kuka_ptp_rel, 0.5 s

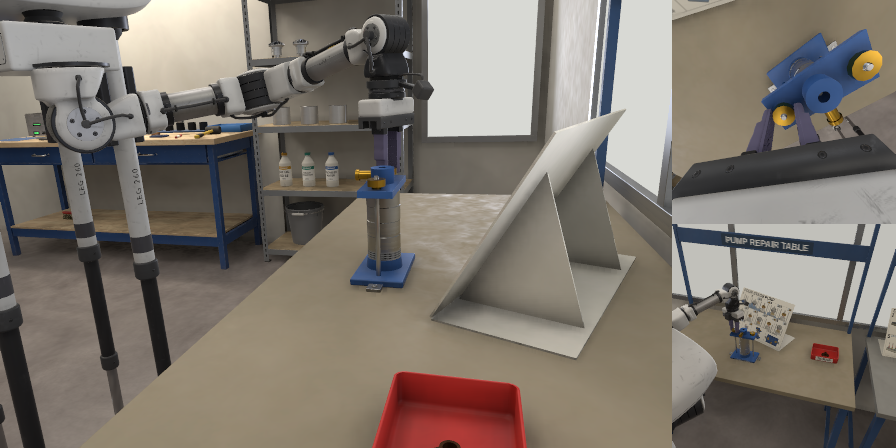R joints -72 95 78 83 -94 -102 169, 737 290 179, 1 0 -100, -2 -100 0, 29. Torso joints 650. Base. Camera 1200 -474 322, -59 76 -26, 80 60 -5

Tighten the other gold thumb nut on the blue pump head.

PTP_REL {A1 -0.03, A2 0.41, A3 0.33, A4 0.01, A5 -0.42, A6 0.28, A7 -3.21}
GRIP(43.7)
